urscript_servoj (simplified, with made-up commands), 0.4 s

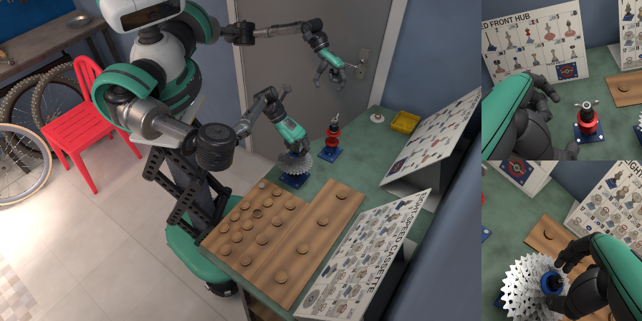R joints 84 20 -103 105 44 -90 113, 446 -2 161, 0 0 -100, 93 -37 0, 37, tips 15 21 125, 24 72 125, 6 73 125, -10 41 64, -22 40 59. L joints 38 52 -27 101 73 -67 23, 526 214 271, -8 -42 -90, -98 19 -1, 40, tips 15 -9 117, 15 -85 118, 6 -43 75, -9 -40 66, -21 -39 60. Torso joints 402. Base. Camera 567 -792 995, -26 62 -74, 95 28 -10
right: servoj([1.4606, 0.3469, -1.8025, 1.8259, 0.7745, -1.5703, 1.9640])
right: rq_move(157)
right: set_thumb([0.015, 0.021, 0.125])
right: set_index([0.024, 0.072, 0.125])
right: set_middle([0.006, 0.073, 0.125])
right: set_ring([-0.010, 0.041, 0.064])
right: set_little([-0.022, 0.040, 0.059])
left: servoj([0.6549, 0.9113, -0.4641, 1.7557, 1.2804, -1.1699, 0.4041])
left: rq_move(147)
left: set_thumb([0.015, -0.009, 0.117])
left: set_index([0.015, -0.085, 0.118])
left: set_middle([0.006, -0.043, 0.075])
left: set_ring([-0.009, -0.040, 0.066])
left: set_little([-0.021, -0.039, 0.060])
set_torso([0.402])
set_base([0.000, 0.000, 0.0000])

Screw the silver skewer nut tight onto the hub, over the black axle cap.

right: servoj([1.5392, 0.4763, -1.8238, 1.9648, 0.7699, -1.3906, 1.7382])
right: set_thumb([0.015, 0.021, 0.124])
right: set_index([0.024, 0.073, 0.125])
right: set_middle([0.006, 0.072, 0.125])
right: set_ring([-0.010, 0.041, 0.066])
right: set_little([-0.021, 0.040, 0.059])
left: servoj([0.6569, 0.9117, -0.4637, 1.7568, 1.2807, -1.1720, 0.4056])
left: rq_move(148)
left: set_thumb([0.016, -0.009, 0.117])
left: set_index([0.015, -0.084, 0.118])
left: set_ring([-0.009, -0.040, 0.065])
set_torso([0.401])
